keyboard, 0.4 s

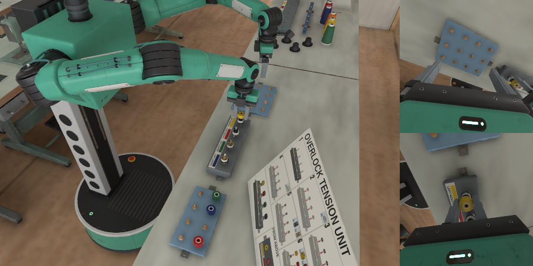R 148 770 879, 0 100 0, 94 0 -34, 29. L 251 679 1083, 0 100 0, -10 0 -99, 110. Base. Camera 848, -1 70 71, 100 2 0

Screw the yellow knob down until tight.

R> e3 z14
